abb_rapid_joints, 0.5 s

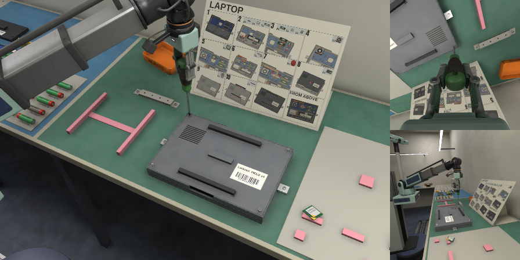R joints 38 105 132 132 0 -105 -14, 601 -433 201, 0 0 -100, 40 92 0, 31. Torso joints 576. Base. Camera -59 -847 820, 58 35 -74, 46 -88 -6
MoveAbsJ [38.2,104.9,132.3,132.3,0.1,-104.7,-14.5], vmax, fine, tool0;
g_MoveTo 30.9;
Set_torso [576.5];
Set_base [0.0,0.0,0.0];

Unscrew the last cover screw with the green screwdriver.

MoveAbsJ [38.3,104.9,130.6,130.6,0.1,-105.0,-95.0], vmax, fine, tool0;
g_MoveTo 21.7;
Set_base [0.0,-0.2,0.0];
